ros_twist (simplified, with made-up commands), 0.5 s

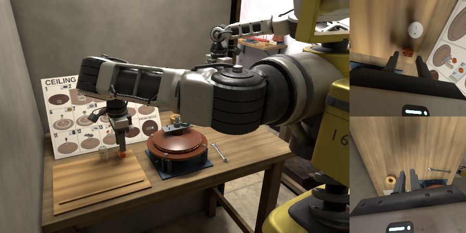R 580 -150 198, 1 0 -100, -99 -10 -1, 14. L 550 289 54, 0 0 -100, 100 -6 0, 46. Base. Camera -254 493 542, 80 -42 -42, -47 -88 -1

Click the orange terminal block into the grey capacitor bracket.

right_twist: {linear: {x: 0.000, y: 0.000, z: 0.000}, angular: {x: 0.00, y: 0.00, z: 0.00}}
right_gripper: {position: 0.014}
left_twist: {linear: {x: -0.002, y: -0.001, z: -0.055}, angular: {x: 0.00, y: 0.00, z: -0.01}}
left_gripper: {position: 0.046}
cmd_vel: {linear: {x: 0.000, y: 0.000}, angular: {z: 0.000}}
